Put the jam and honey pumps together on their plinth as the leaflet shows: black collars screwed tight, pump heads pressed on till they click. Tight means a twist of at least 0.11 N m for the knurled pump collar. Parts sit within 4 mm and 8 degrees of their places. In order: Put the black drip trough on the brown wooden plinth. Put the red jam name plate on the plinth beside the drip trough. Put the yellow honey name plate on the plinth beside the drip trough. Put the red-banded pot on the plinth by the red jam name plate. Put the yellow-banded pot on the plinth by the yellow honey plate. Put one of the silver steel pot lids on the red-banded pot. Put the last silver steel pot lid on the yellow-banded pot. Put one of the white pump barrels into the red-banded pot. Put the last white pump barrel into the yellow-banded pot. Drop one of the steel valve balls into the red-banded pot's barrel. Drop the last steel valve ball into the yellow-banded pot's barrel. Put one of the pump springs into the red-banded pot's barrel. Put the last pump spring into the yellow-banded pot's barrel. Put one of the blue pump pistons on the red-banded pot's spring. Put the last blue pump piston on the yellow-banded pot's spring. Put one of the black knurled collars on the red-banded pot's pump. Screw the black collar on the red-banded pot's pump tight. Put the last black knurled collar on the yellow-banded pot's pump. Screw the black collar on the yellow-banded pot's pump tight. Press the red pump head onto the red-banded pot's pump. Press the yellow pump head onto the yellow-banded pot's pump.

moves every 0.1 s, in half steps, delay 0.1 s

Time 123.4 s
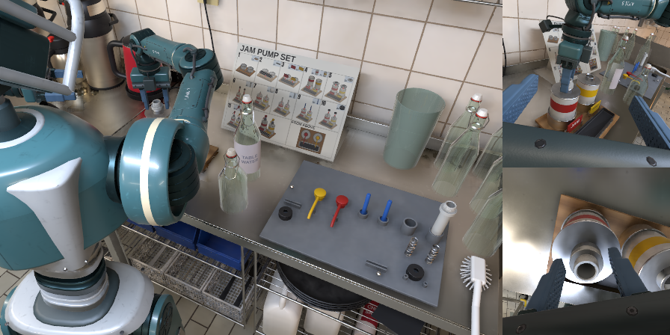C543 R419664504501600503600499508052e468601445 L375635487598511515515500401110e282619415

hold
R498500500
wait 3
R502468500
R509434498
R536414495502506499500
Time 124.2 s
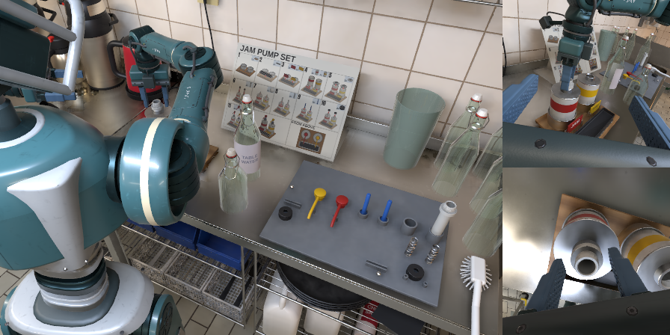C543 R420658504501600503600499508052e469598445 L375635487598511515515500401110e282619415

R569418486504512499500
R603432483506516500500e601450468
R625452480508520500500e614460458
R634466476508522500500e616474449
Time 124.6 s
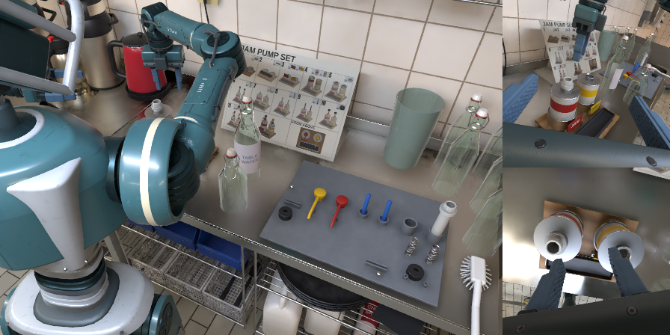C543 R439643501502600508600498497052e488588439 L375635487598510515515500401110e282619415

R635472472506522500500e610482439
R636478466507522498500
R635482464507522498500
R634490459506522500500
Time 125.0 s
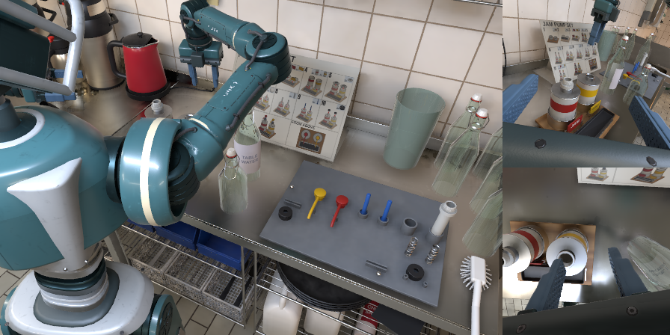C543 R468638495504599514598498481052e510585425 L375635487598510515515500401110e282619415

R630496458506522500500
R613500462504518499500
R588500469504516499500
R571502472502512499500
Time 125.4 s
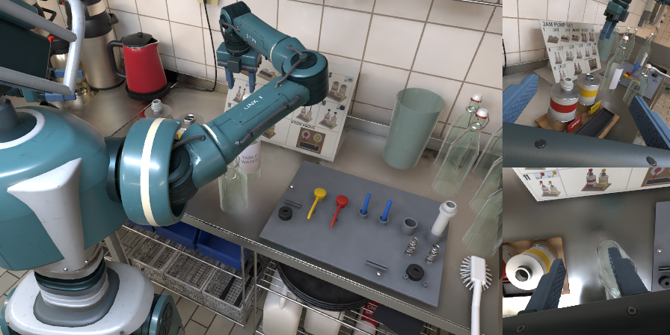C543 R492637487506598518595500468052e524588410 L375635487598511515515500401110e282619415

R569504472503512497503
R590506461505514497500e536510439
R612508448507516498500
R623510436507514498500
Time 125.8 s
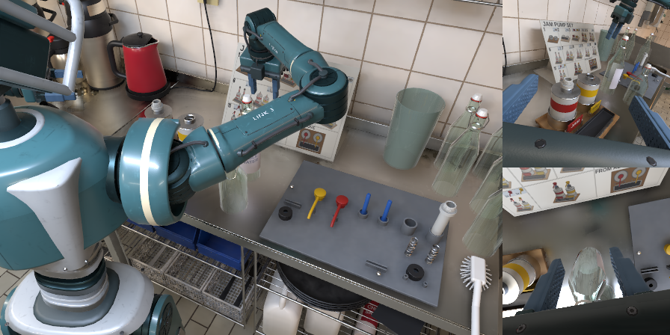C543 R511638479510597521591500458055e533591397 L375635487598510515515500401110e282619415

R624512432505514497500
R621512429505512497500
R614514425505510495500
R601514426503506495500
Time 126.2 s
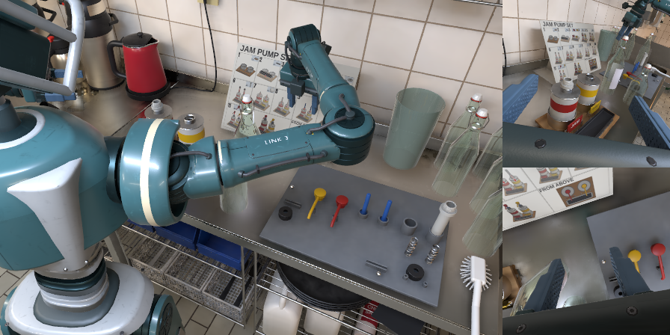C543 R536641465514596524587500450055e539600377 L375635487598511515515500401110e282619415

R586512435503504495500
R567510449
R554510458501502496500
R565510446503502497500
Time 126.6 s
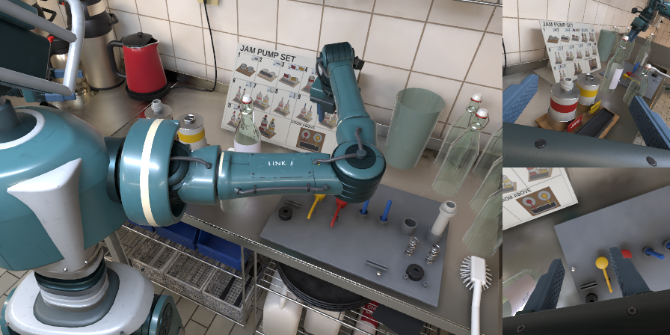C543 R552643454517595526586498449055e540606365 L375635487598511515515500401110e282619415

R586514429503504495500
R602518414505506495500e489540435
R608516414505506495500e487538443
R608516414505508495500e487534453
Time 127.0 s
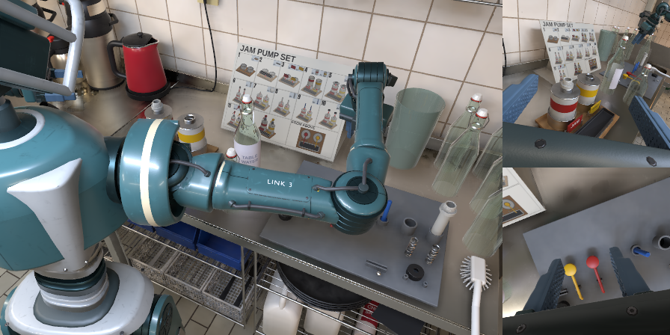C543 R572645437521594528584497446055e538614352 L375635487598511515515500401110e282619415

R603516417505510495500e487528462
R586514429505510497500
R567510445505508497500
R559508453503508497500
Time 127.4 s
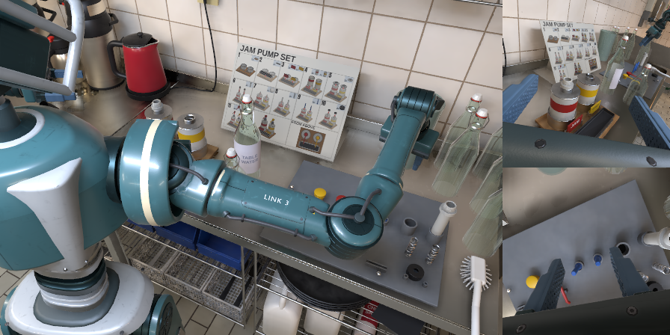C543 R591648423525592530580498440055e536618346 L375635487598511515515500401110e282619415

R562510452503510497500
R574514442505510497500
R585518433505512497500e501500502
R577522439e503500511
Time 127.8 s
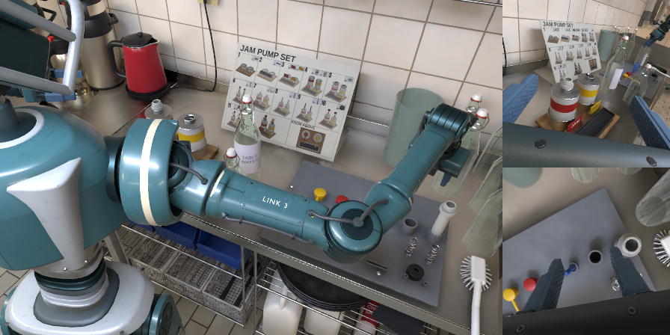C543 R607651411528591530576498435055e535618345 L375635487598511515515500401110e282619415

R559522455502506499500e503500513
R533512475
hold
R502498500499500498500
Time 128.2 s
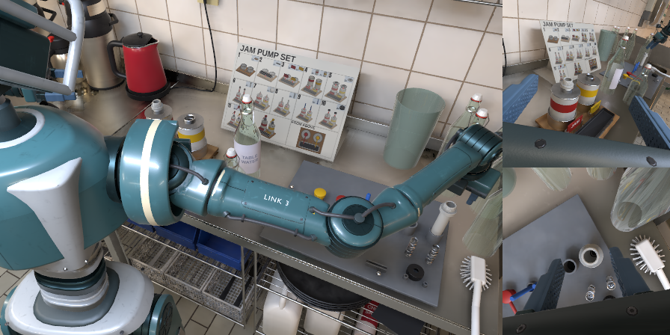C543 R615654404529591531574499433055e536617347 L375635487598511515515500401110e282619415

R500500502
hold
R500504500
R502522500
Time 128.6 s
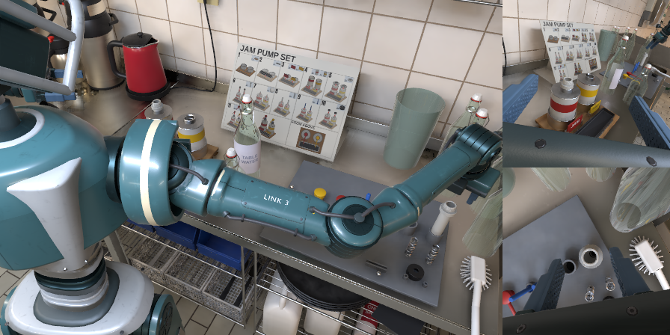C543 R615654405530590530574498433055e536617347 L375635487598511515515500401110e282619415

R504544501500502500500
R504550501
R502546500
R500540500
